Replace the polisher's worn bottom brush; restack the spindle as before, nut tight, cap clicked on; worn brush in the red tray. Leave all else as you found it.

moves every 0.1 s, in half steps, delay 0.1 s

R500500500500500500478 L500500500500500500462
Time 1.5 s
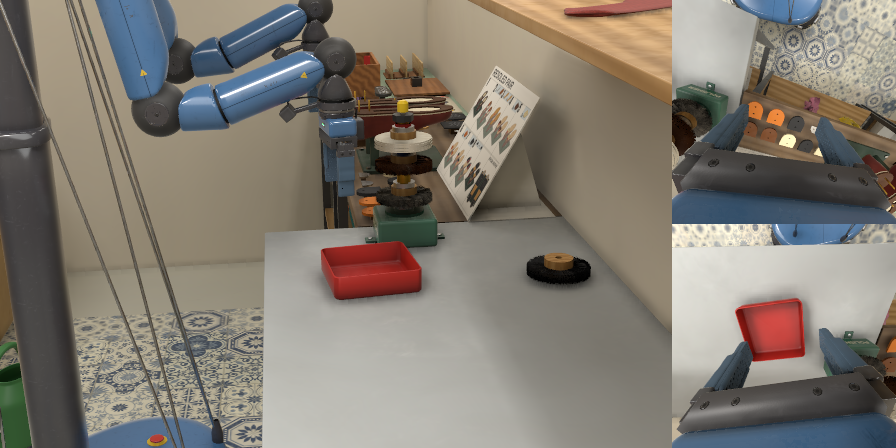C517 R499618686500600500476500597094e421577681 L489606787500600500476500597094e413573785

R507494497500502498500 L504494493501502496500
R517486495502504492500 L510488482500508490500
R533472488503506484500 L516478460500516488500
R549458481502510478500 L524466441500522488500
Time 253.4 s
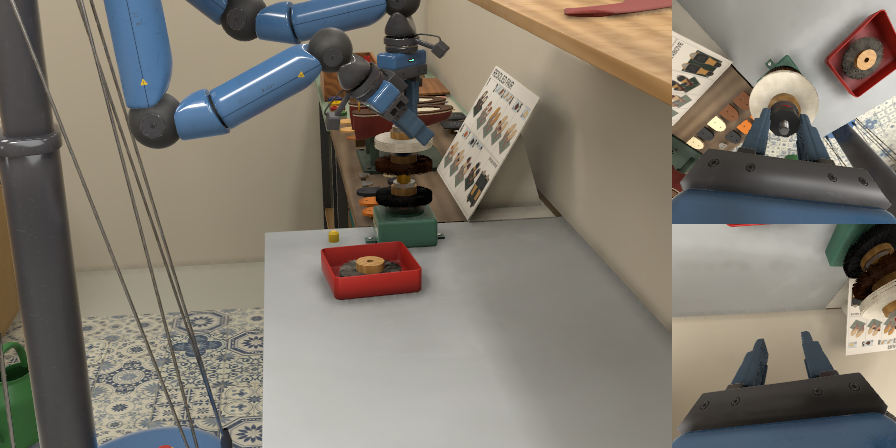C517 R537594683567571523468500595048e422580668 L531598736500600500418500443038e454547755

L498498500500608500500
L498498500500610500500
L498498500500608500500
L498498500500608500500
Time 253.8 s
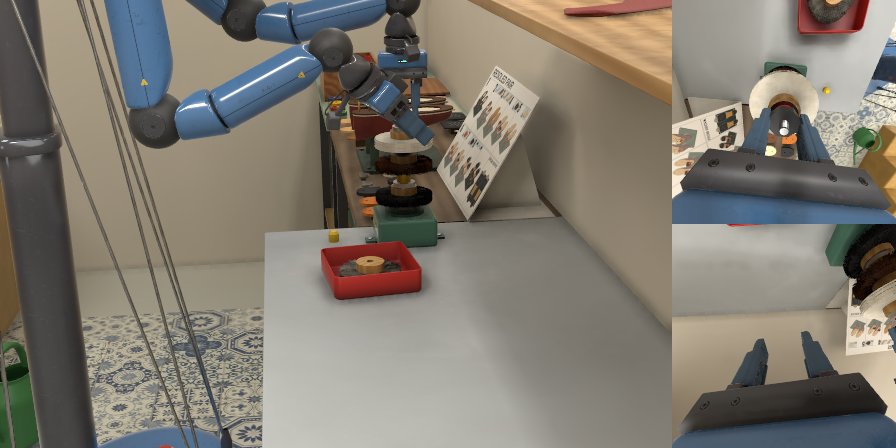C517 R537594683567571523468500595048e422580668 L531598736500600500402500522038e454547755

L498498500500608500500
L498498500500610500500
L496498499500610500500
L496498499500608500500
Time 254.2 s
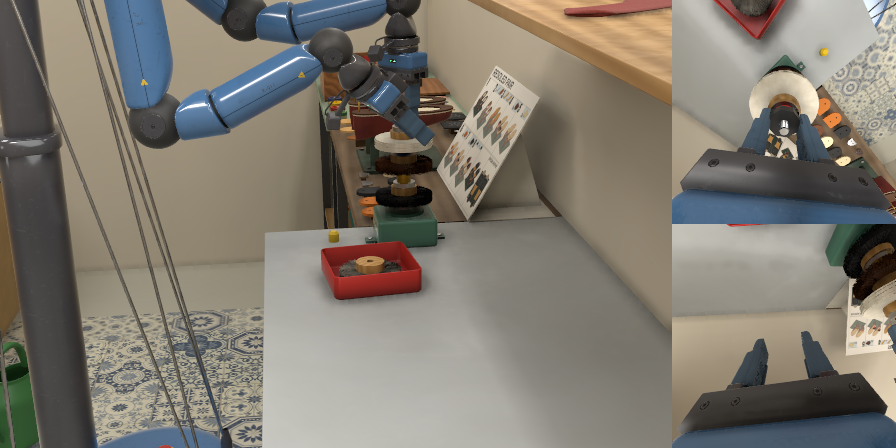C517 R537594683567571523468500595048e422580668 L531598736500600500451500587038e454547755

L496498499500608500500
L496498499500610500500
L496498499500610500500
L496498501500608500500
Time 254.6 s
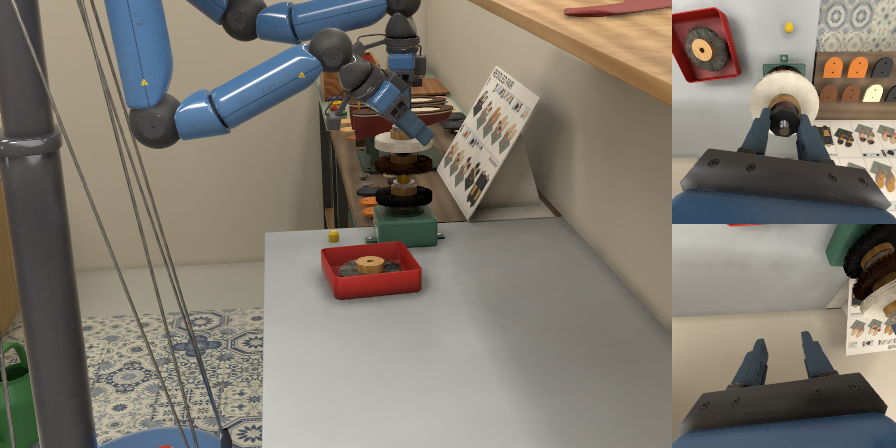C517 R537594683567571523468500595048e422580668 L532598736500600500532500595038e454547755

L496498501500608500500
L496498501500610500500
L496498501500610500500
L498498502500608500500
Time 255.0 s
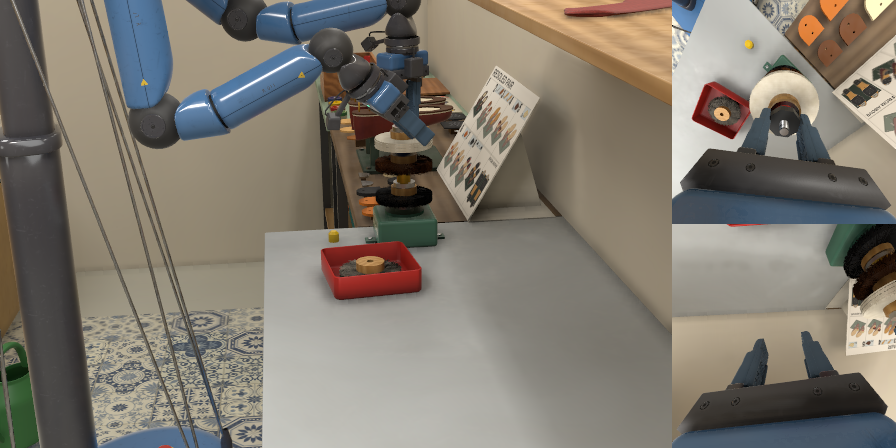C517 R537594683567571523468500595048e422580668 L531598736500600500592500539038e454547755

L498498502500608500500
L498498502500608500500
L498498502500608500500
L498498502500608500500
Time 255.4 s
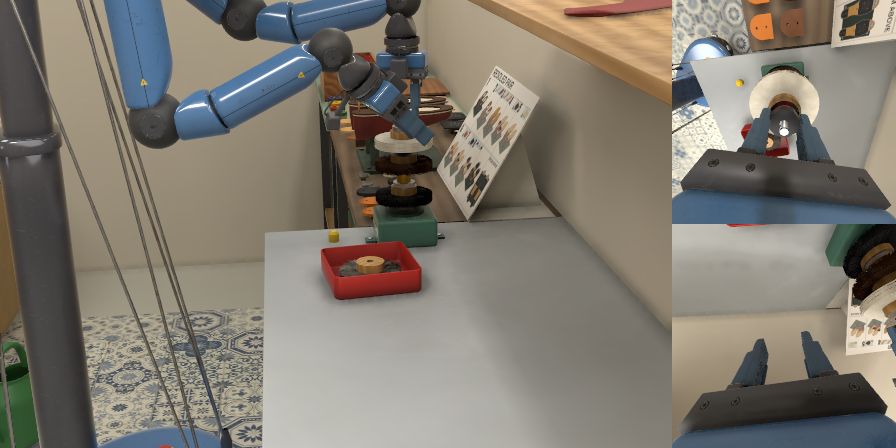C517 R537594683567571523468500595048e422580668 L531598736500600500591500459038e454547755

L498498502500610500500
L498498502500606500500
L500498502500588500500
L500498502500568500512
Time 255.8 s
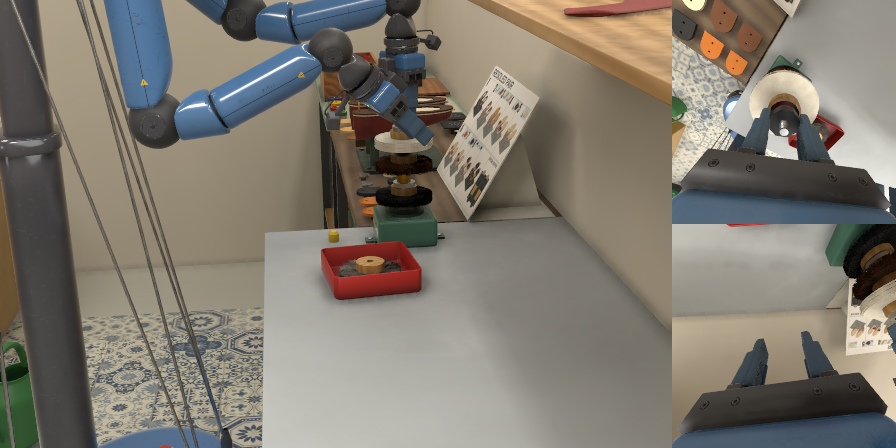C517 R537594683567571523468500595048e422580668 L531598736500600500537500407038e454547755

L500498502500538500500
L500498502500512500500
hold
hold
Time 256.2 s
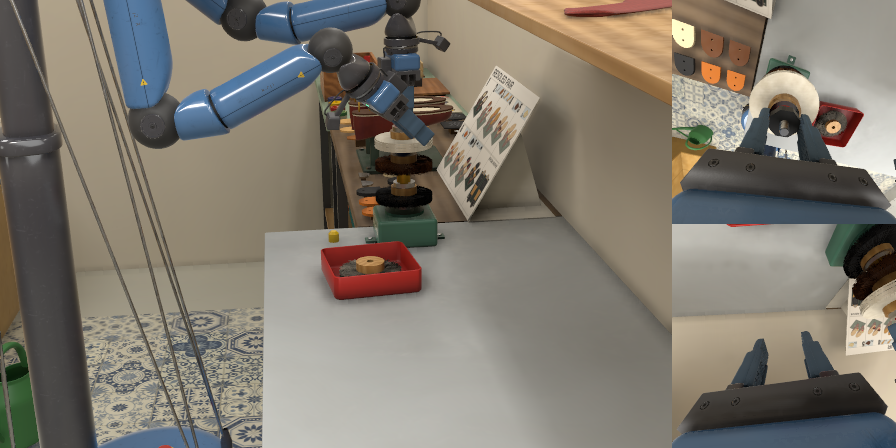C517 R537594683567571523468500595048e422580668 L531598736500600500520500402050e454547755

hold
hold
hold
L498500498500474500500
L498500498500444500500
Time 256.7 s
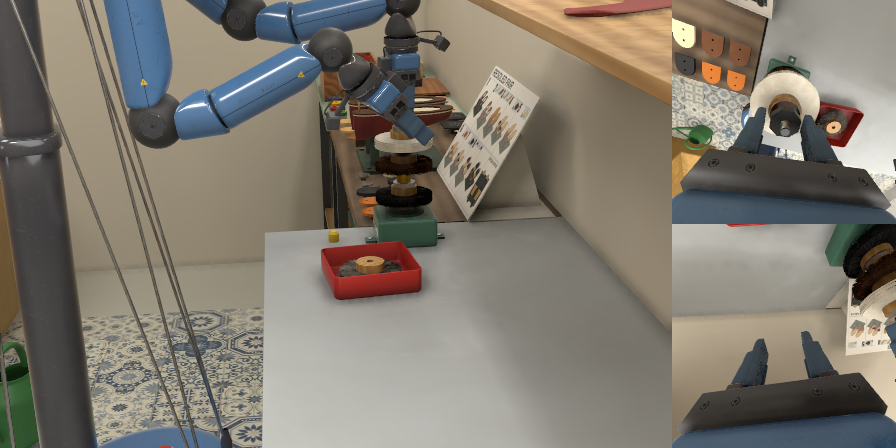C517 R537594683567571523468500595048e422580668 L531598736500600500523500403050e454547755

L500500500500418500500
L500500500500400500500
L500498500500394500500
L500498500500392500500
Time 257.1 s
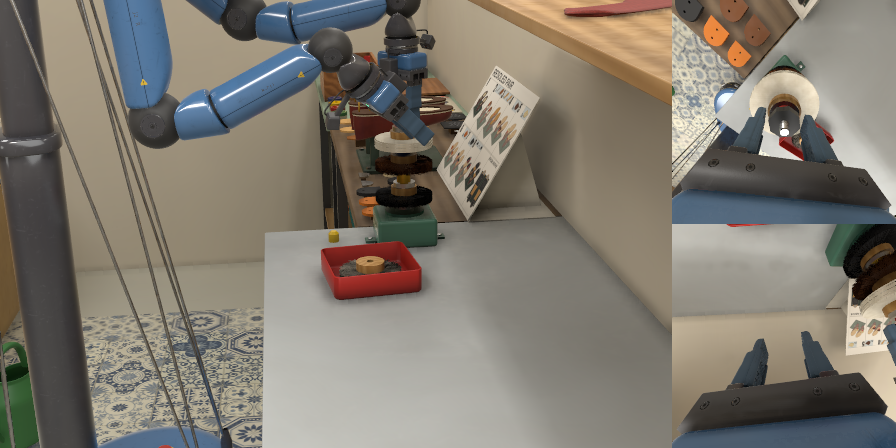C517 R537594683567571523468500595048e422580668 L531598736500600500578500438050e454547755

L500500500500390500500
L500500500500390500500
L498500500500392500500
L498500502500392500500
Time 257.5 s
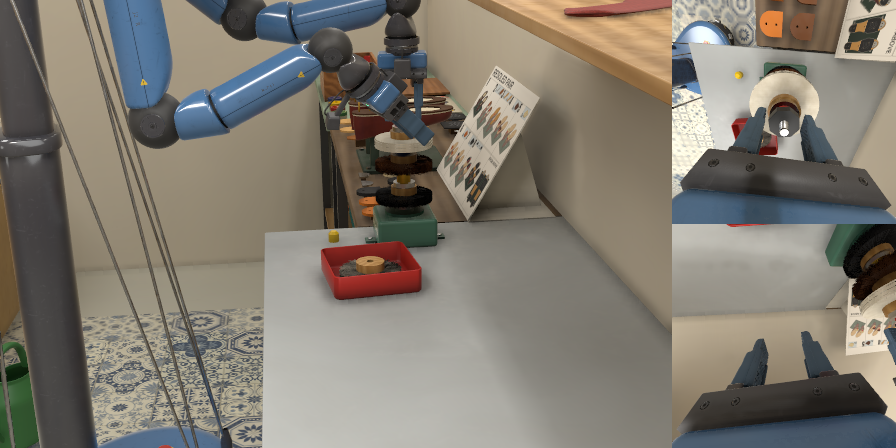C517 R537594683567571523468500595048e422580668 L531598736500600500599500517050e454547755

L500500500500392500500
L500498500500392500500
L500498500500392500500
L500500500500390500500
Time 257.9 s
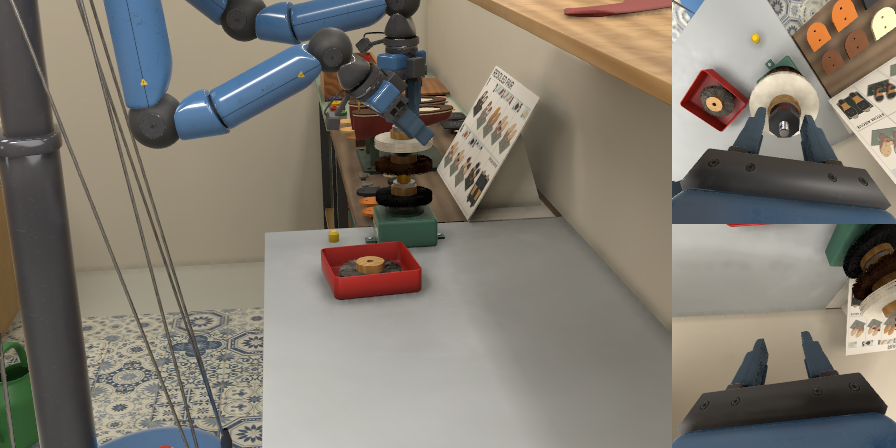C517 R537594683567571523468500595048e422580668 L531598736500600500554500584050e454547755

L500500500500390500500
L498498500500392500500
L498498500500392500500
L500500500500392500500
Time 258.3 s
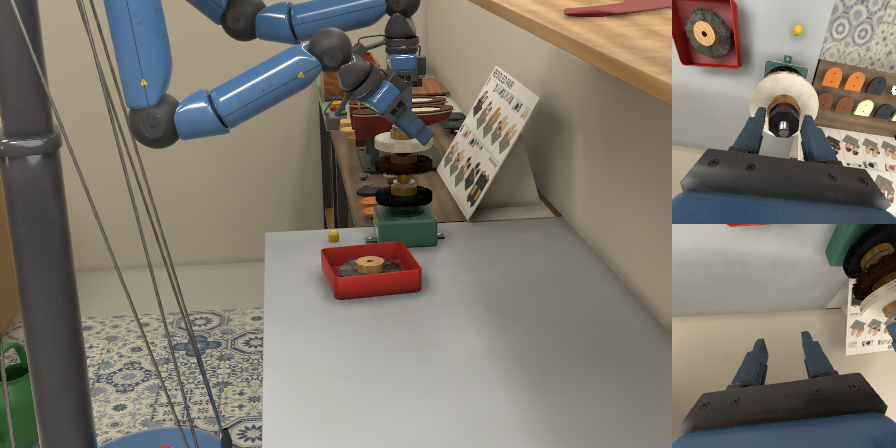C517 R537594683567571523468500595048e422580668 L531598736500600500474500596050e454547755

L500500500500392500500
L500498500500392500500
L500498500500392500500
L500500500500390500500
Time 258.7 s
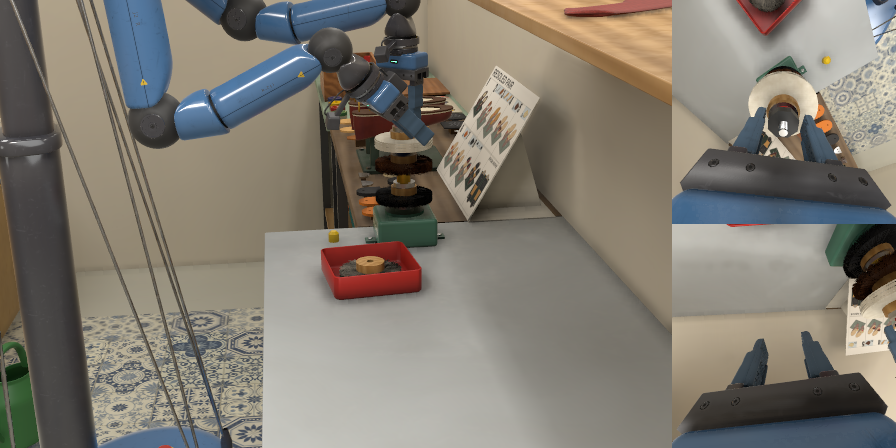C517 R537594683567571523468500595048e422580668 L531598736500600500411500546050e454547755

L498500500500390500500
L498500500500392500500
L500500500500392498500
L500500500500394498500
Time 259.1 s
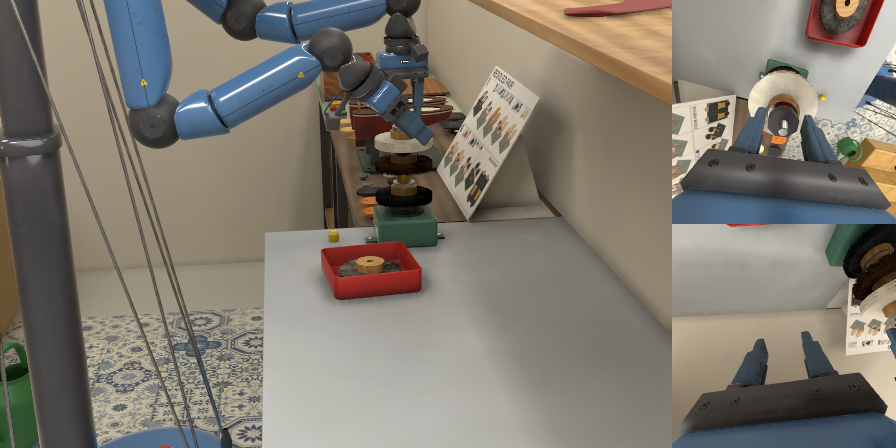C517 R537594683567571523468500595048e422580668 L531598736500600500407500464050e454547755

L500500500500412500500
L500498500500432500500
L500498500500462500500
hold
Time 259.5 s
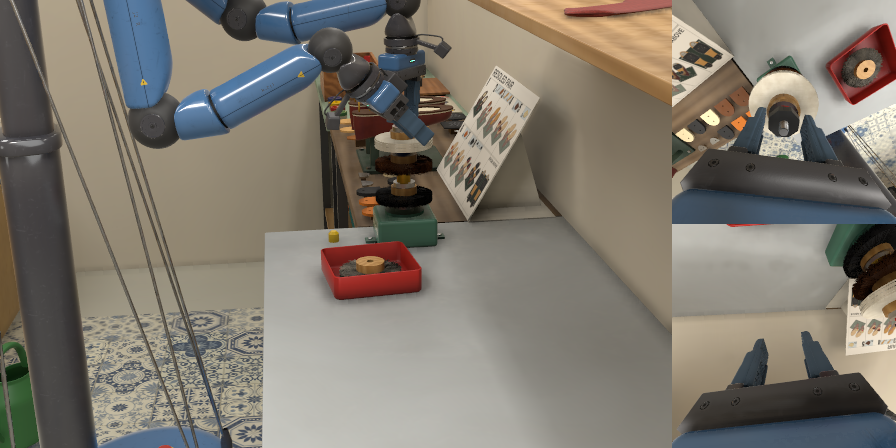C517 R537594683567571523468500595048e422580668 L531598736500600500444500417050e454547755

hold
L500500500500500500460
L500500500500500500460
L498498502500500500460
hold
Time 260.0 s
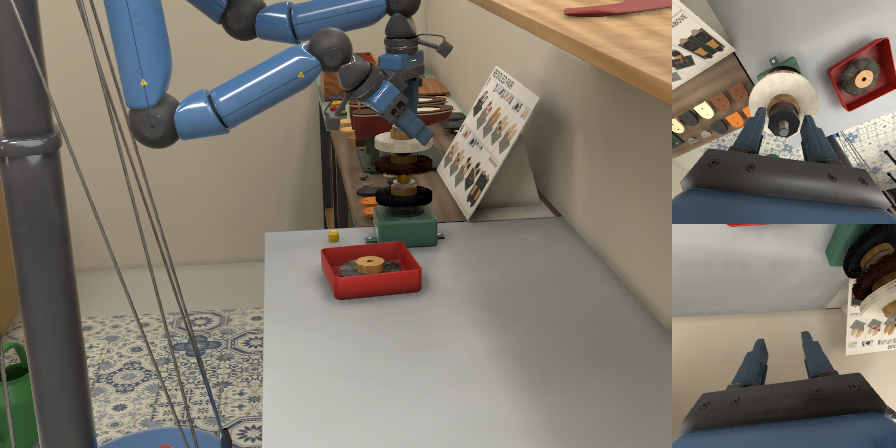C517 R537594683567571523468500595048e422580668 L531598736500600500445500416043e454547755

L498500500500500500462
hold
hold
hold
hold
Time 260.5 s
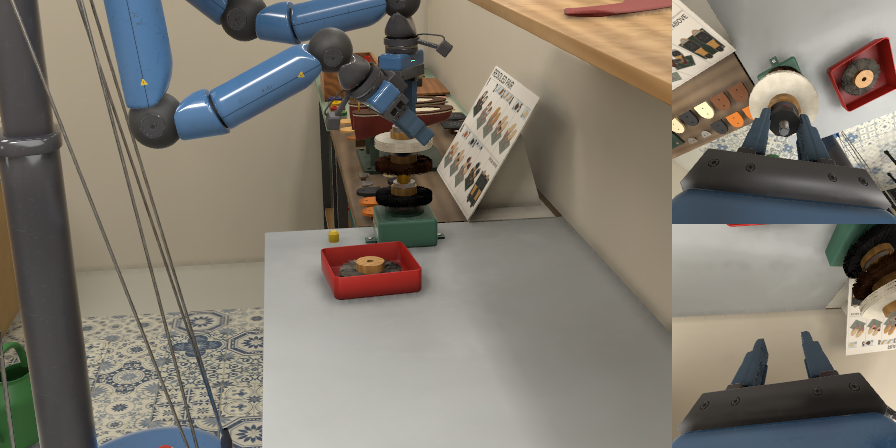C517 R537594683567571523468500595048e422580668 L531598736500600500445500416038e454547755

hold
L498500500500530500500
L498500500500562500500
L498500500500584500500
L498500500500600500500
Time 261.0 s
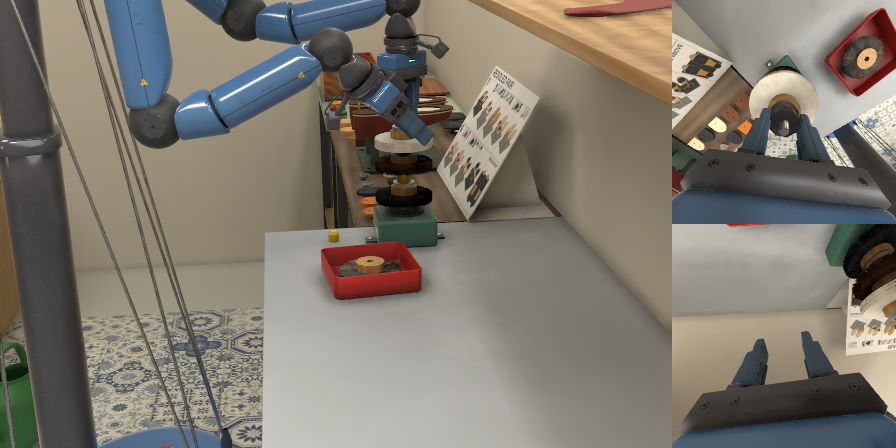C517 R537594683567571523468500595048e422580668 L531598736500600500417500445038e454547755

L498500500500608500500
L498500500500608500500
L498500500500608500500
L498500500500610500500
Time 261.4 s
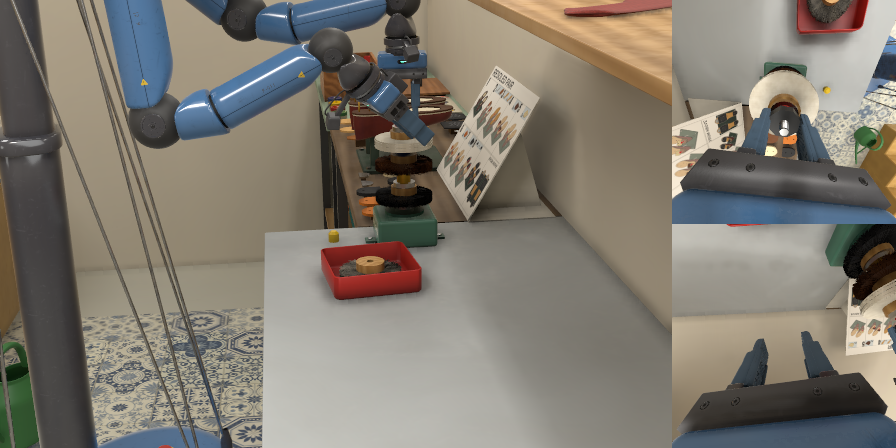C517 R537594683567571523468500595048e422580668 L531598736500600500403500524038e454547755

L498500500500610500500
L498500500500608500500
L496500499500608500500
L496500499500606500500
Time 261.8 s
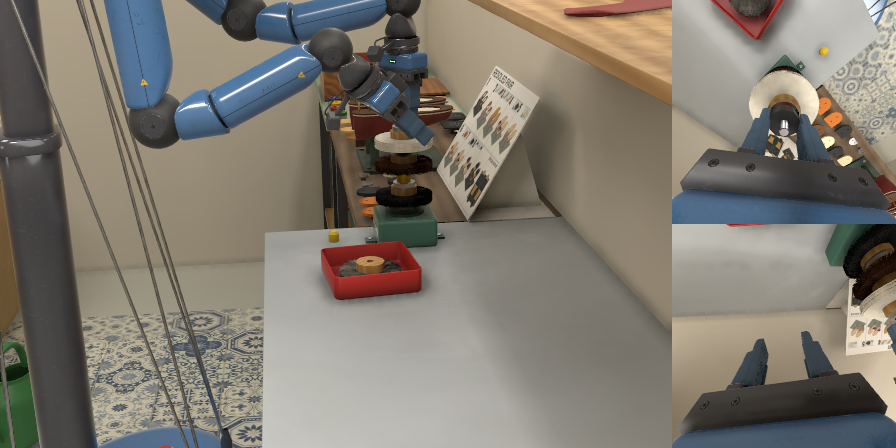C517 R537594683567571523468500595048e422580668 L531598736500600500453500588038e454547755

L496500499500592500500
L496500499500576500500
L496500499500568500500
L496500501500568500500
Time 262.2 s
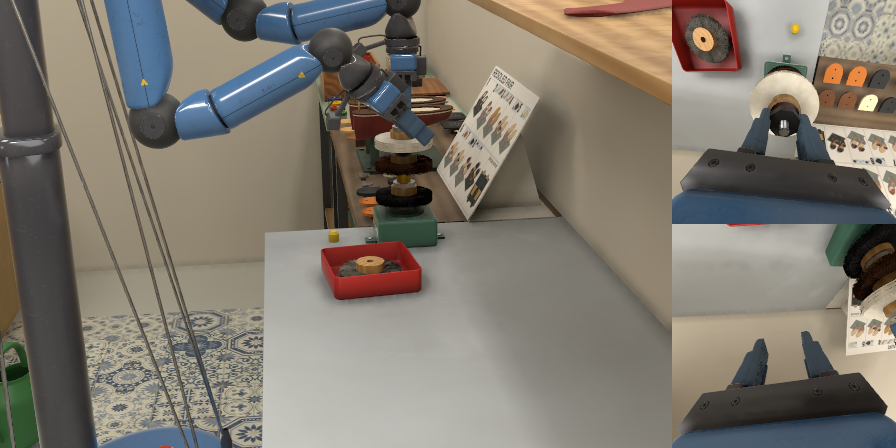C517 R537594683567571523468500595048e422580668 L531598736500600500513500599038e454547755

L496500501500568500500
L496500501500568500500
L496500501500568500500
L496500501500568500500
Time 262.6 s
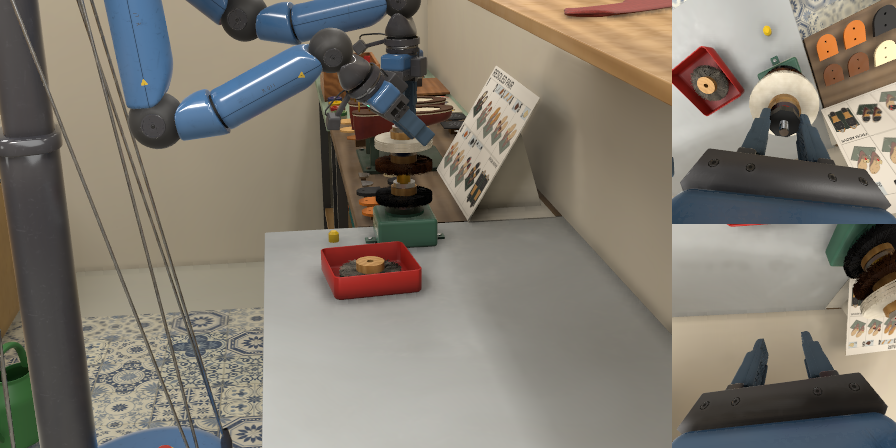C517 R537594683567571523468500595048e422580668 L531598736500600500561500580038e454547755

L496500501500568500500
L498500502500566500500
L498500502500552500500
L498500502500536500500
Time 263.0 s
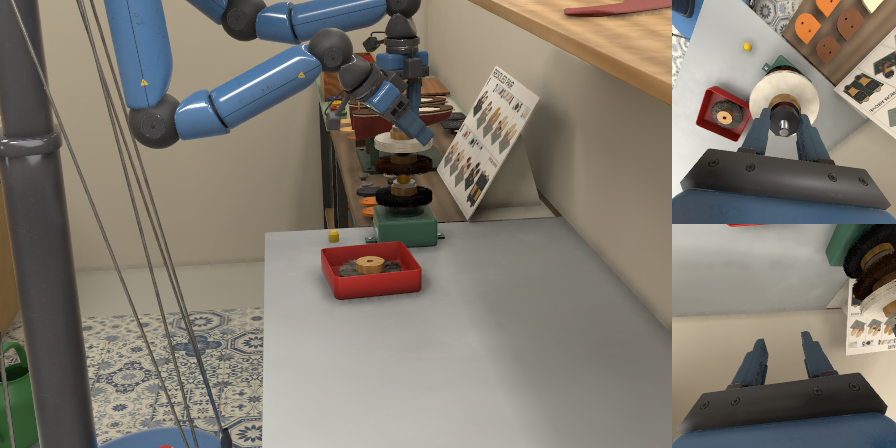C517 R537594683567571523468500595048e422580668 L531598736500600500589500546038e454547755

L498500502500528500500
L500500502500490500500
hold
hold
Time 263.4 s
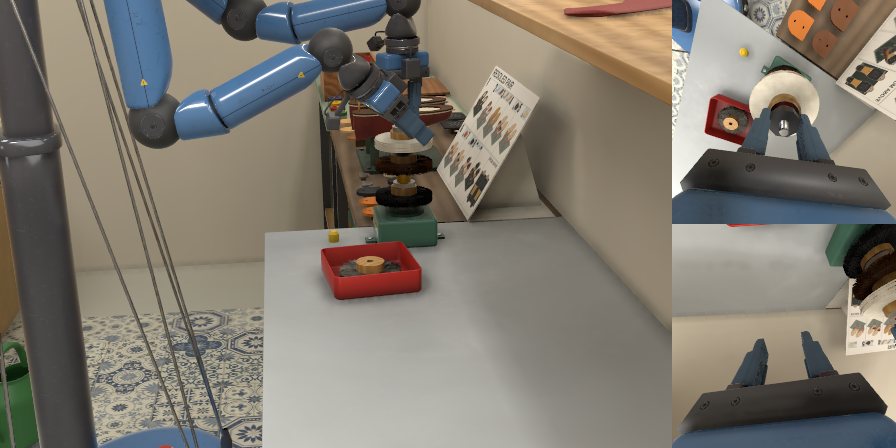C517 R537594683567571523468500595048e422580668 L531598736500600500590500543038e454547755

hold
hold
L500500500500520500500
L500500500500544500500
L500500502500554500500
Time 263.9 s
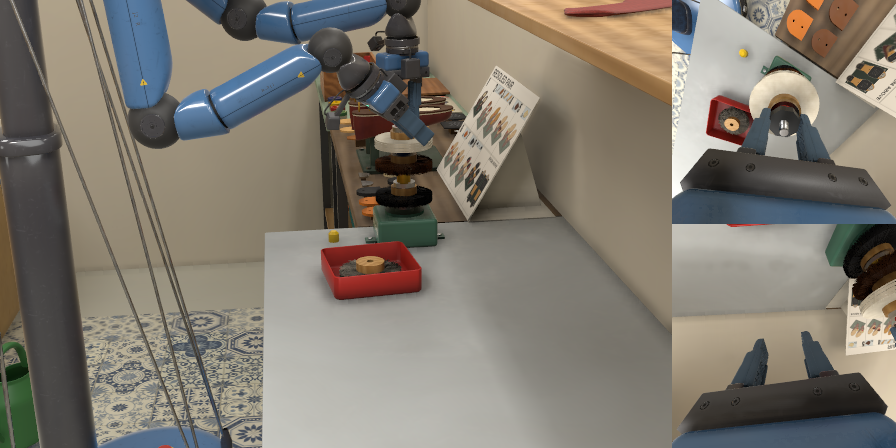C517 R537594683567571523468500595048e422580668 L531598736500600500595500531038e454547755

L500500502500548500500
L500498502500530500500
hold
hold
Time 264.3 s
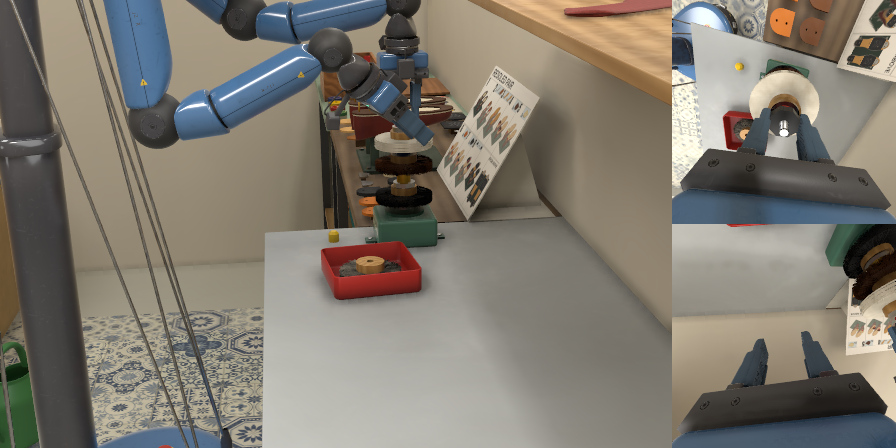C517 R537594683567571523468500595048e422580668 L531598736500600499599500513038e454547755

L500498500500508500514
hold
hold
hold
L500498500
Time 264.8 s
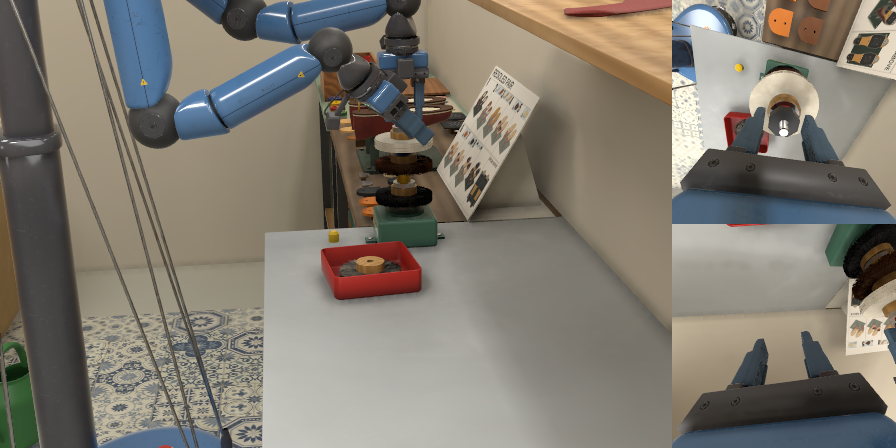C517 R537594683567571523468500595048e422580668 L531598736500600499599500510052e454547755

L498484500
L498466500500502500506
L498450502
L492446500500498500500
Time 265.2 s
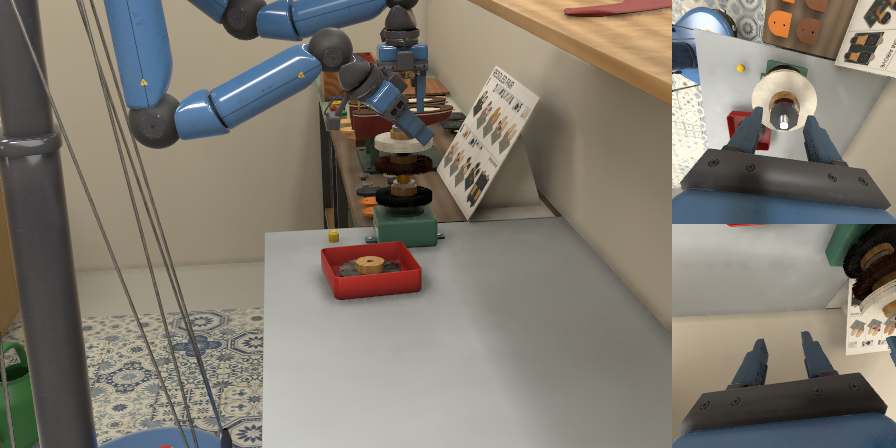C517 R537594683567571523468500595048e422580668 L531592736500600499600500509058e454546755

L469468500502486500500
L447496500500476500500
L443516501498472498500
L447526502499472496500
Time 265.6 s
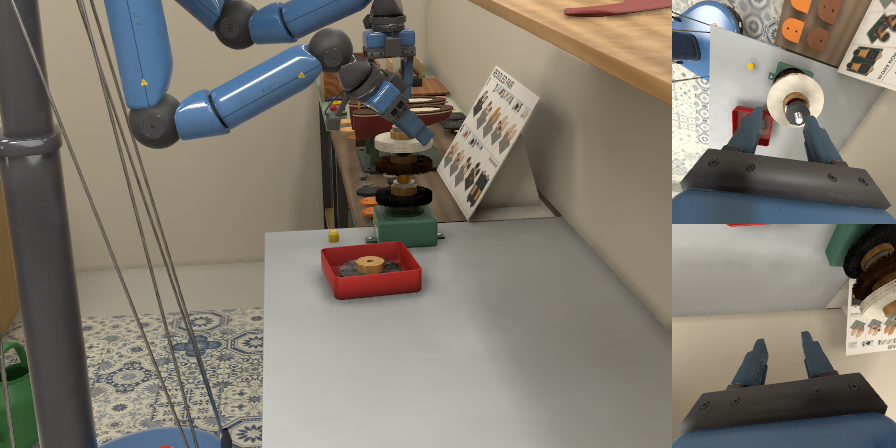C517 R537594683567571523468500595048e422580668 L522589736501600499597499524058e447554756

L449534500500468498500
L449542500500466502500
L447552500499466504500
L447558500501464504500
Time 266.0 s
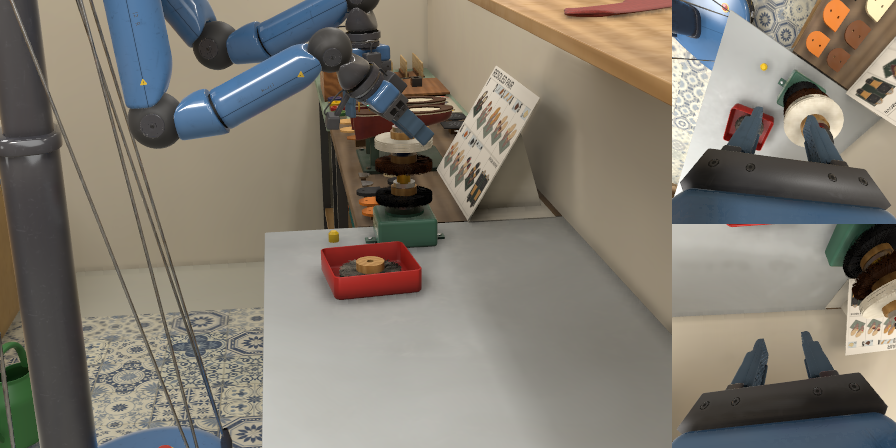C517 R537594683567571523468500595048e422580668 L510598737501600499588499548058e436563758

L453560501502464502500
L461562502500466502500
L467564504500466500500
L473568503500466500500
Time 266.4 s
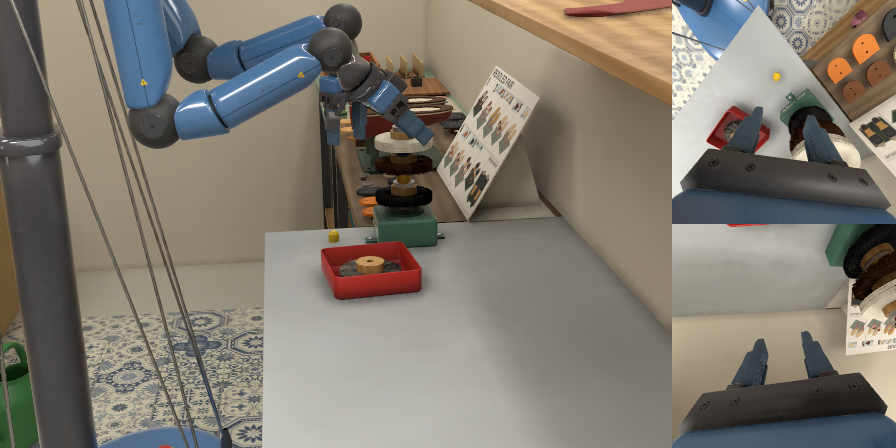C517 R537594683567571523468500595048e422580668 L501612737500600500572500570058e426570760

L475572501500466500500
L475572501500464500500
L475572501500464500500
L477572502500466500500
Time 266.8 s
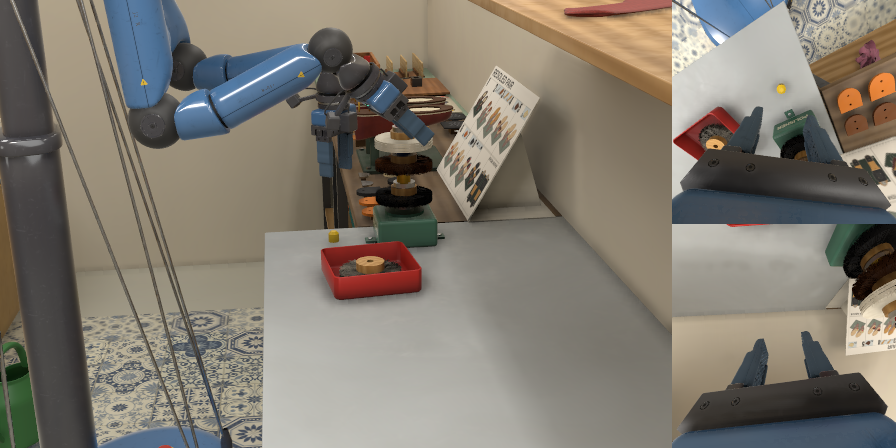C517 R537594683567571523468500595048e422580668 L496629738500600500550500587058e419573761

L479564502500466500500
L483554503498468500500
L487552502498478498500
L492552500500490500500
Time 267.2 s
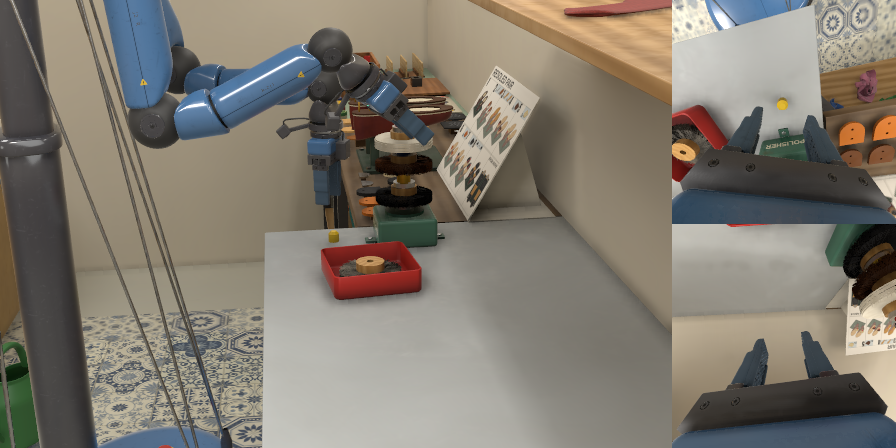C517 R537594683567571523468500595048e422580668 L492642738500600500529500596058e416574762

L494548501
L498538500
L498520500
L500504500500500498500
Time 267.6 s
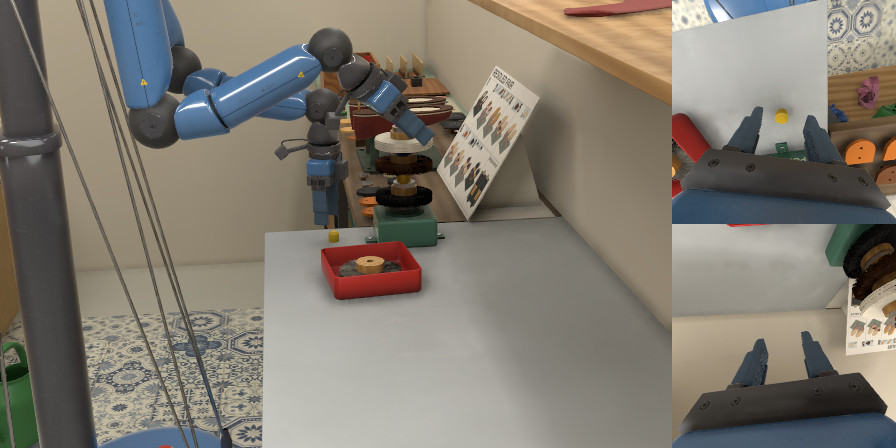C517 R537594683567571523468500595048e422580668 L491650738499600500528500596058e417574762

hold
hold
hold
L509508498500502500482
